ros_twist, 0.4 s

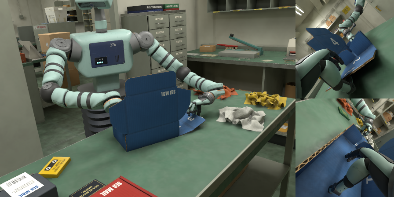R 479 -8 14, 1 4 -100, 1 100 4, 81, tips 13 -8 103, 18 89 104, 4 85 106. L 491 259 32, 16 -53 -83, -24 80 -55, 24, tips 13 -14 91, 13 -64 92, 5 -37 63. Base. Camera 1414 -355 510, -87 37 -32, 42 91 -7

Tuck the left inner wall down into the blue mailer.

right_twist: {linear: {x: 0.000, y: 0.000, z: 0.000}, angular: {x: 0.00, y: 0.00, z: 0.00}}
right_gripper: {position: 0.079}
right_thumb: {thumb_x: 0.000, thumb_y: 0.000, thumb_z: 0.000}
right_index: {index_x: 0.000, index_y: 0.000, index_z: 0.000}
right_middle: {middle_x: 0.000, middle_y: 0.009, middle_z: -0.001}
left_twist: {linear: {x: 0.001, y: 0.009, z: -0.010}, angular: {x: -0.07, y: -0.02, z: -0.02}}
left_gripper: {position: 0.016}
left_thumb: {thumb_x: 0.000, thumb_y: 0.000, thumb_z: 0.000}
left_index: {index_x: 0.000, index_y: 0.012, index_z: 0.000}
left_middle: {middle_x: 0.000, middle_y: 0.000, middle_z: 0.000}
cmd_vel: {linear: {x: 0.000, y: 0.000}, angular: {z: 0.000}}
